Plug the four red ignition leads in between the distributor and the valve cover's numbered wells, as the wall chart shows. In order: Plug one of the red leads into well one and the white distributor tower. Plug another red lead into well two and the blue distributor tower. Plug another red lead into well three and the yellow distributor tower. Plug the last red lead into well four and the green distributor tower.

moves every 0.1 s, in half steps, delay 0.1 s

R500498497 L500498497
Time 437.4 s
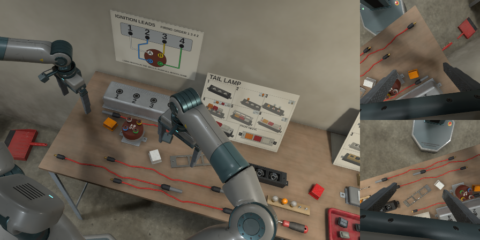C554 R516720373500600500423500564128e555666298 L415747440500600500423500564128e333667418

hold
L499498498500498500500
L497496500502496499500
L493494501500494497500
L490494504499492496500
L488492505499488496500e482506494
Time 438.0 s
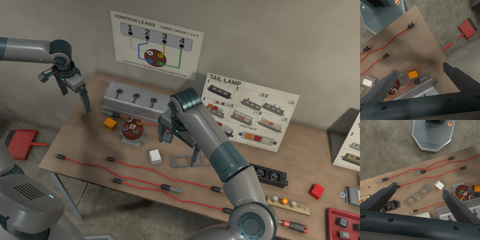C554 R516720373500600499423500564128e555666298 L414746440501600500422501562128e332668417

L485492507499484493500e479506491
L484490509501482492500e475508490
L481492511499480490500e468514488
L479492513498478489500e465518488
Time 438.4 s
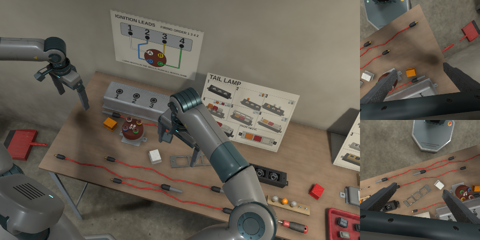C554 R516720373500600499423500564128e555666298 L411745442506600500416505554128e327670415

L478492514497474487500e463522487
L475492514495472485500e460526487
L475492514495470485500e458530486
L475494514494470484500e457536487
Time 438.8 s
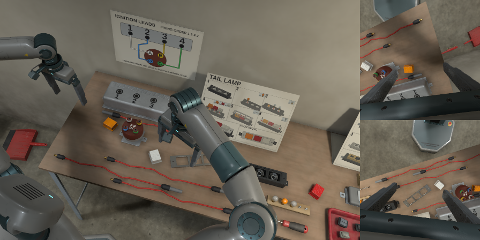C554 R516720373500600499423500564128e555666298 L407744445514599499410513541128e319674413

L476496515491468484500e457538487
L478498514490466482500e457542487
L479500516489466481500e457546487
L482502513487466479500e457554490
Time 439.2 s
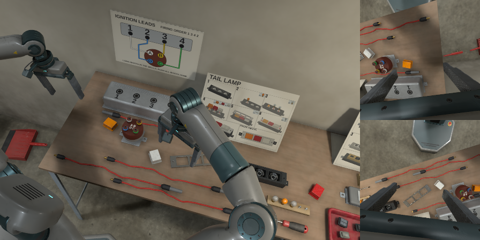C554 R516720373500600499423500564128e555666298 L404744448525597497406525522128e312682410

L485502513486466478500e458560491
L489504512483466478500e461564494
L495508512482466476500e466568498
L502510511480466477500e472570501
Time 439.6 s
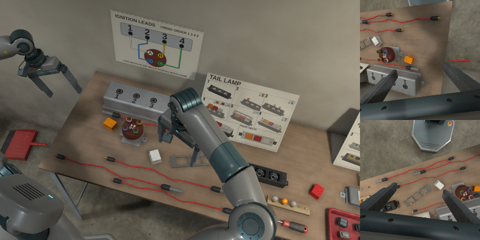C554 R516720373500600500423500564128e555666298 L402745451538592495408538501128e304693409

L509512511479468476500
L516512510476470476500e485576510
L523512509476472476500e488584513
L532512506473474475500e499580520
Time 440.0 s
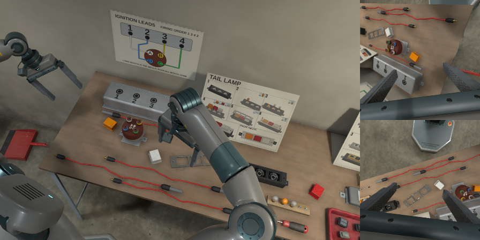C554 R516720373500600499423500564128e555666298 L404748453552585491416549480128e301705409

L539510506472476477500e505582524
L548508503470478478500e512584529
L557506501470480478500e520584535
L567502498470482481500e529586536
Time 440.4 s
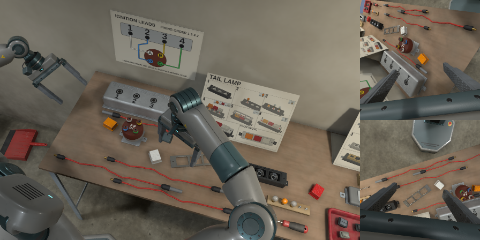C554 R516720373500600499423500564128e555666298 L411749454564575486426555460128e302718413

Re500498503 L574498494470486481500e540578542
L581494493469488482500e548572549
L587490490470492484500e552562548
L592484487470494487500e564554553
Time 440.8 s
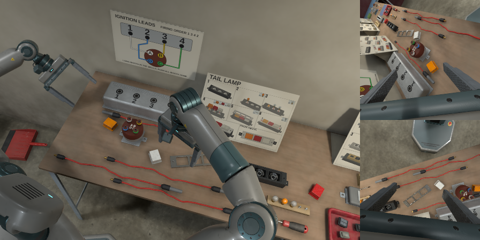C554 R516720373500600499423500564128e555666298 L423749454573565478436554445128e309729420

L596480483472496490500e566540551
L599476480474496491500e572532552
L601476479476498494500e577522552
L601476476478500496500e579514551
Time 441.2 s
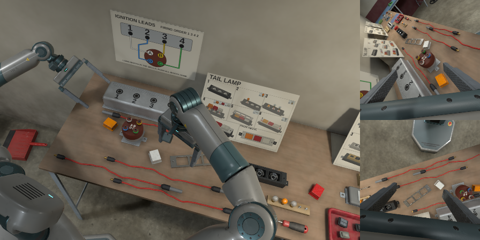C554 R516720373500600499423500564128e555666298 L439746452576557470439547436128e320735429

L600478474479502497500e579504548
L600478472482504500500e579496545
L597474468486504502500e583488544
L596472467487504503500e585474543
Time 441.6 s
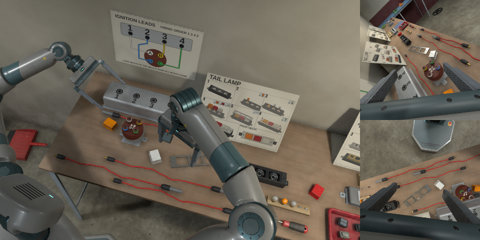C554 R516720373500600499423500564128e555666298 L456743448576553462438540432128e333735437

L590472467488504505500e584470538
L586472465490504506500e580462534
L582470466494502508500e576460529
L576470466495502510500e573454526
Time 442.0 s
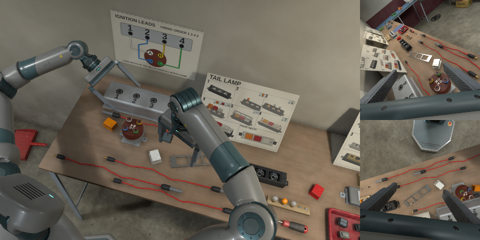C554 R516720373500600499423500564128e555666298 L470739443573553457435533431128e346729442

Re500502503 L572470467496500511500e571450521
L566470466498500510500e568448518
L562474467499500511500e564442513
L556474470501498510500e562442510
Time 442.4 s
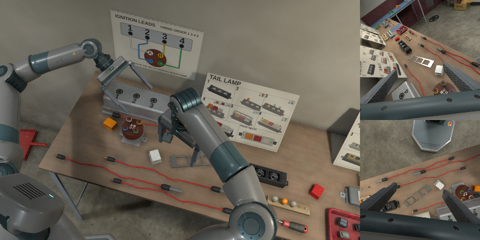C554 R516720373500600499423500564128e555665298 L482734438569557455433528431128e357721445

L551474474502498511500e559442507
L546476476504498510500e551448504
L543478479504498510500e548446501
L538480480504496510500e544450499
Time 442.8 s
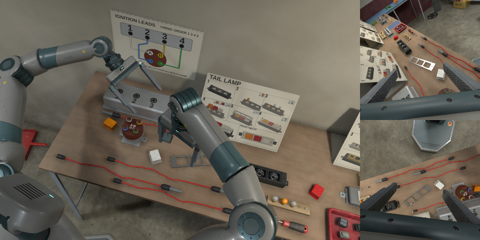C554 R516720373500600499423500564128e555665298 L490731434566561457432524431128e365711446

L532480482502496509500e540452497
L529482485504496507500e533454495
L524484487504496507500e530460495
L521486490505496506500e527464495
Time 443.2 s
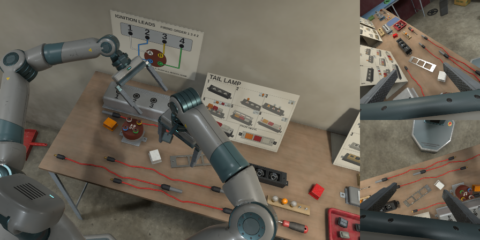C554 R516720373500600499423500564128e555666298 L495728432564565459432522430128e370703446

L518486490505496506500e524468495
L515488493e522472494
L512490492503498503500
L509492495503498503500
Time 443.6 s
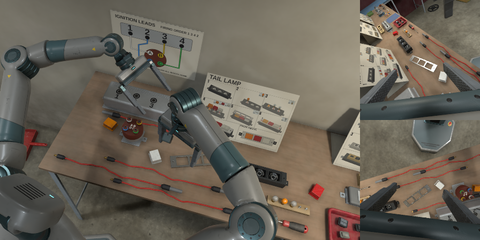C554 R516720372500600499423500564128e555666298 L498727431563568461433522429128e373698445

hold
hold
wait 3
L499496496
hold
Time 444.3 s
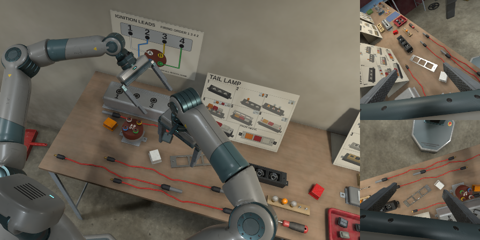C554 R516720373500600499423500564128e555666298 L498726431562569462433522429128e374697444

L499496493
L499496496
hold
hold
hold
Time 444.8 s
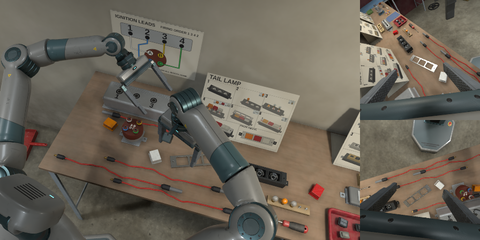C554 R516720373500600499423500564128e555666298 L498726431562569462433522429128e374697444

B500500501
B500498508
B500495522
B500490539
B501487554
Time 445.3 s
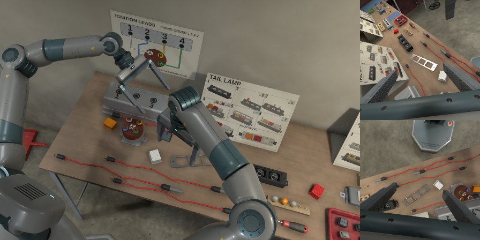C554 R514720376500600500421500561128e556666305 L494726433563569465436521426128e366697440

B501485565
B502483571
B501482574
L502498496 B501483573
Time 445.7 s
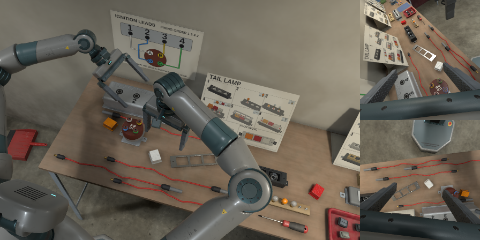C554 R501720389500600499411500545128e556666328 L471726442569569477451522416128e344697424

B501485567
B501487557
B501489544
B500493528
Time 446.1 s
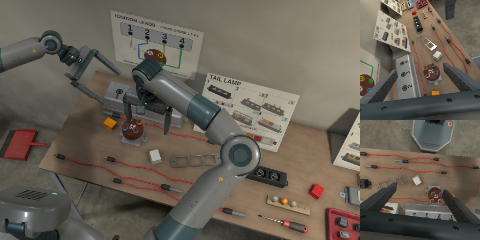C554 R487720399500600499404500529128e552666348 L447726445572569490467522408128e327697407

B500497512
hold
hold
hold
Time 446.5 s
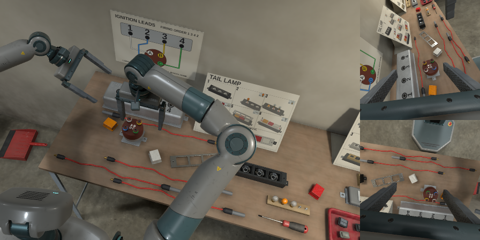C554 R484720401500600500403500525128e551666350 L443726446572569493470522407128e325697405

R508504501502504499500 L502504499500500503500
R517510504502508496500 L503510500501500507500
R532522509503516495500 L504522505503498513500
R546534516505524490500 L505532509504498520500
